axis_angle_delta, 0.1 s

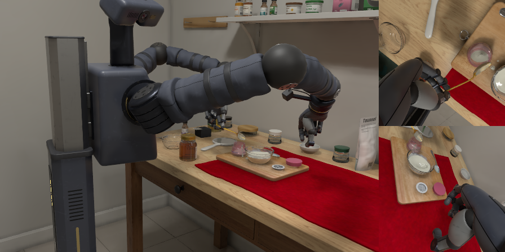R 573 -223 908, 0 0 -100, 47 88 0, 34, tips 16 13 110, 15 81 110, 6 44 74, -10 40 66, -22 39 60. L 459 110 899, -26 -69 -67, 10 -71 70, 0, tips 16 -38 124, 23 -49 123, 5 -49 122, -10 -40 66, -21 -39 60. Base. Camera -241 -1083 1230, 42 88 -23, 90 -43 2

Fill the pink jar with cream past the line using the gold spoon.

right position: 0.0 0.0 0.0; gripper: 3.4; thumb: 0.0 0.0 0.0; index: 0.0 0.0 0.0; middle: 0.0 0.0 0.0; ring: -0.1 0.0 0.0; little: 0.0 0.0 0.0
left position: 0.1 -3.9 -0.2; rotation: -0.73 0.18 0.66 20.5; gripper: 0.0; thumb: 0.1 -2.5 -1.1; index: -0.4 1.2 -0.6; middle: 0.0 0.8 -0.4; ring: 0.0 0.0 -0.1; little: 0.0 0.0 0.0
